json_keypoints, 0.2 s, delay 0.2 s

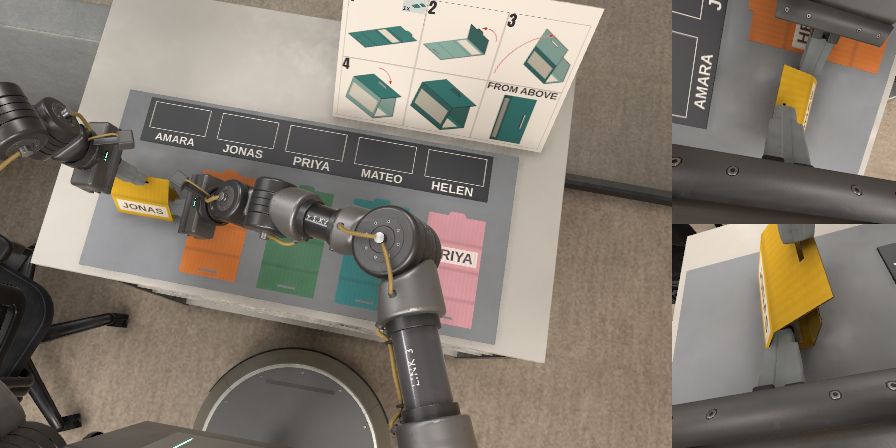R 494 267 800, 1 77 -63, 100 -1 0, 0. L 522 316 878, -1 -34 -94, -100 1 1, 0. Base. Camera 269 -106 1879, 22 5 -97, 17 -99 -1
{"right": {"points": [492.6, 174.2, 876.5, 484.0, 267.2, 800.5, 504.0, 267.0, 800.5]}, "left": {"points": [523.3, 357.4, 991.2, 511.9, 316.2, 878.6, 531.9, 316.0, 878.4]}, "base": [0.0, 0.0, 0.000]}

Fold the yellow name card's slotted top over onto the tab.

{"right": {"points": [492.2, 175.0, 872.6, 483.0, 267.1, 795.5, 503.4, 266.8, 795.5]}, "left": {"points": [528.7, 358.5, 988.0, 517.9, 317.4, 875.3, 537.9, 317.2, 875.2]}}
